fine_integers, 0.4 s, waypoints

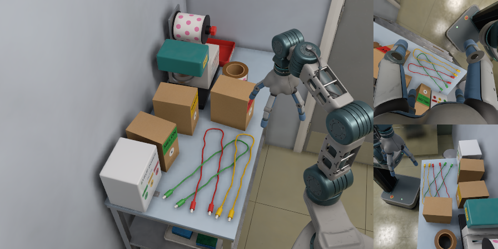R 418 -247 1128, 0 0 -100, 0 100 0, 160, tips 0 -93 158, 93 0 158, 0 93 158, -93 0 158. Camera 108 650 2089, 41 -52 -75, -82 -57 -5
41828,-24711,112802,-2,31415,-1,16040,0,-9326,15756,9309,0,15763,0,9309,15763,-9309,0,15763

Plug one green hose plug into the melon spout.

42738,-23541,111793,-412,31411,-1,14375,0,-8126,15756,8109,0,15763,0,8109,15763,-8109,0,15763
